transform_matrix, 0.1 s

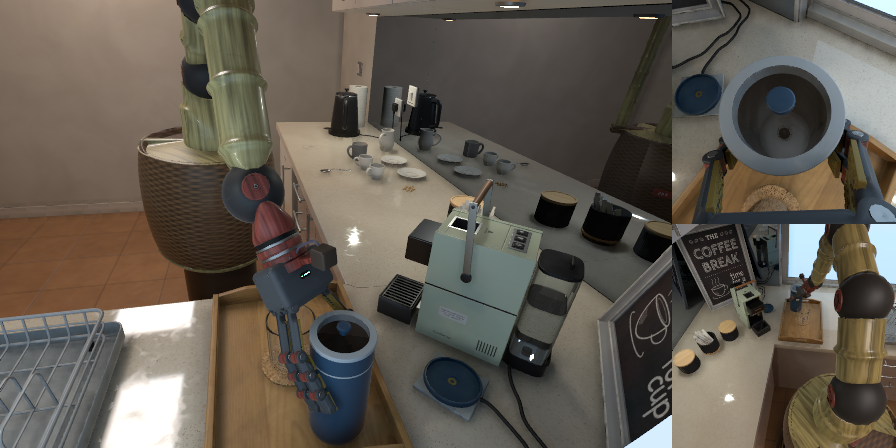R 700 -403 103, 60 -9 -79, -15 -99 0, 81. Camera 856 -714 520, -44 77 -47, 85 52 5
matrix: 0.782 -0.150 0.604 0.700 -0.117 -0.989 -0.094 -0.403 0.612 0.003 -0.791 0.103; gripper: 0.081

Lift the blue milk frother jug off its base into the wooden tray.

matrix: 0.784 -0.149 0.602 0.700 -0.116 -0.989 -0.094 -0.402 0.609 0.004 -0.793 0.101; gripper: 0.106
